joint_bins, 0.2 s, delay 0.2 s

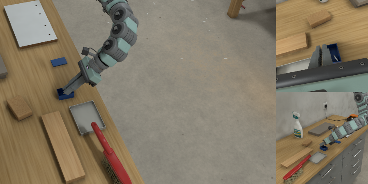R joints 1 0 -16 24 -80 -31 87, 453 -154 63, -4 -74 -67, -100 6 -1, 6. Torso joints 534. Base. Camera 1492 -469 1294, -57 35 -75, 41 90 10

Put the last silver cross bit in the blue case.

128 128 128 128 128 128 127 0 128 128 128 128
